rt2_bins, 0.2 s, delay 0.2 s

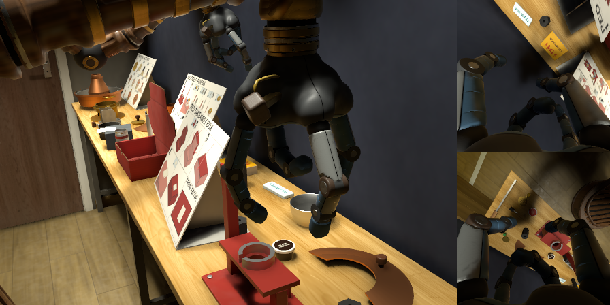R 611 -612 326, 0 0 -100, -8 100 0, 14, tips 0 -60 178, 45 0 179, 0 -26 114, -45 0 179. L 790 275 365, 34 0 -94, -92 -21 -33, 0, tips 0 20 177, 85 0 179, 0 26 114, -85 0 179. Base. Camera 423 -1063 566, 23 91 -34, 96 -26 -6

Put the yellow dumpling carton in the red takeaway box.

0 128 128 128 128 128 128 246 128 133 131 128 128 128 128 128 128 128 128 128 128 128 128 128 128 128 255 128 118 121 128 128 128 128 128 128 128 128 128 128 128 128
